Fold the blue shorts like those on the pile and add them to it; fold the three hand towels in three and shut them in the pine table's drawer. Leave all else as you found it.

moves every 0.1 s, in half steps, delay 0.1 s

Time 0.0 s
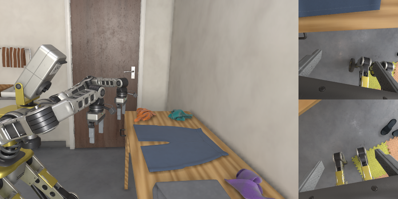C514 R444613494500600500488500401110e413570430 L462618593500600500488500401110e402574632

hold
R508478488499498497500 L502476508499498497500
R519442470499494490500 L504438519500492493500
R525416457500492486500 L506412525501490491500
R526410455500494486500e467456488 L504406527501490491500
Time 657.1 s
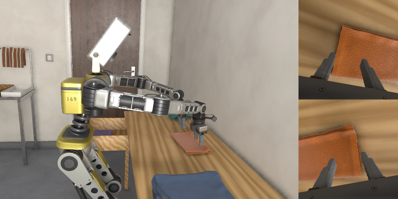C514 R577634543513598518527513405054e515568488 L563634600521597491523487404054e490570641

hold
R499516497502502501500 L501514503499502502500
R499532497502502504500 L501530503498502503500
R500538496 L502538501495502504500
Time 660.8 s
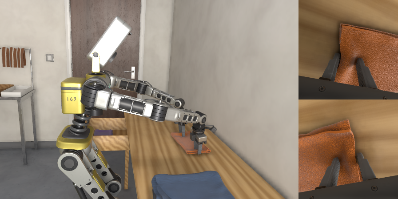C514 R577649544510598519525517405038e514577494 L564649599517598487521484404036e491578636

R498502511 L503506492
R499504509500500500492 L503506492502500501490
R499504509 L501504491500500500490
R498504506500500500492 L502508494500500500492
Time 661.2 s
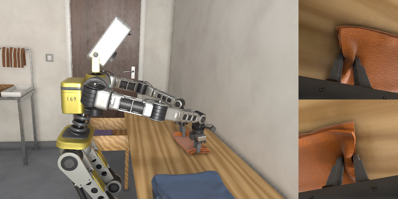C514 R577648546510598520525517405021e514577496 L565649597517598487521483404021e492578634

R497504508 L500508493
R498506506499500502493 L501508491502500501492
R499506509 L501508491
R499506509500500500495 L502510494502500501495
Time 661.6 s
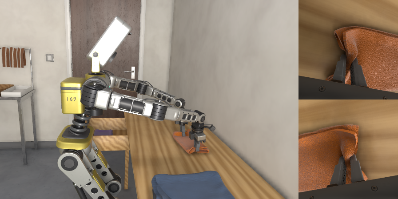C514 R577648547510598520525517405011e514577497 L565648595517598487521483404011e493578633

R498506506500500500495 L500508496500500500495
R500506500 L501510498500500500495
hold
hold
R499498502 L500500500
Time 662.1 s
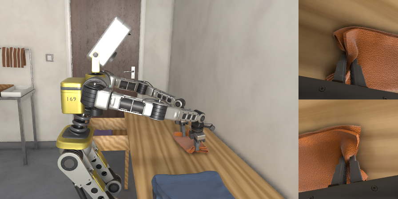C514 R576648548510598520525517405008e514577497 L565648595518598487521483404010e493578633

R497488501 L498490499
R497480501 L497482501501500503500
R497474498 L497474501501502503500
R488466497499506502500 L497466498502508501500
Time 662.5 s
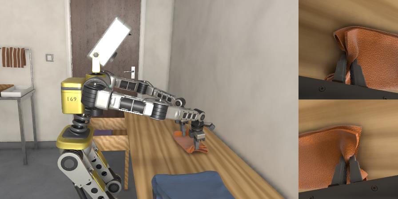C514 R576645548509598519525517405008e514574494 L565645595516598487521484404010e493576634

R477458495499512502500 L497458498500512500500
R472452492499514502500 L497454498500514500500
R470454491499514502500 L495454497501516503500
R469456492499516502500 L496454495501518503500
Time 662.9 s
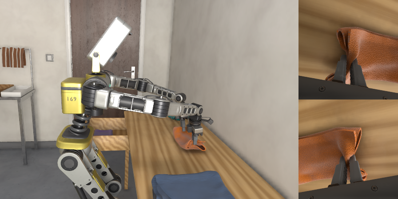C514 R571636547510598518517516403008e515568485 L564636594515598486513484402010e493572636

R469454492499516502500 L496454495502518501500
R470454491499516502500 L495454497500516500500
R472458492499514502500 L495458497499514502500
R483474496 L498472499500510500500
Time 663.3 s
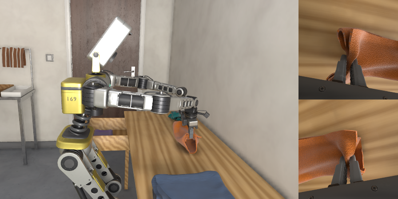C514 R564626545512598516506515401008e515562478 L563626593512598485502484401010e493568636

R496490500500504500500 Le503488499
hold
hold
hold
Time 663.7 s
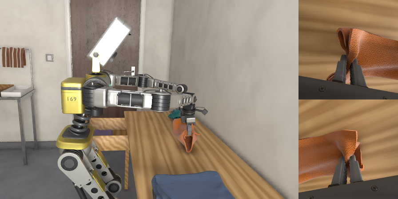C514 R563624544512598516503515401008e515561477 L563624593512598485499485401010e493567636

hold
hold
hold
hold
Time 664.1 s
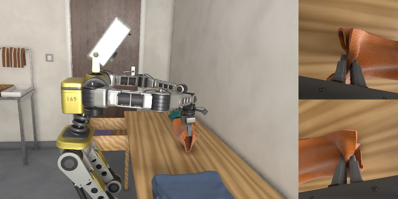C514 R563624544512598516503515401008e515561478 L563624593512598485499485401010e493567636

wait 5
R498490511499496502500 L493512500500496500500
R496482521499490502500 L486524503501490503500
R497478527500488500500 L482528505501488503500
R497478527502488501500 L483526504500488500500
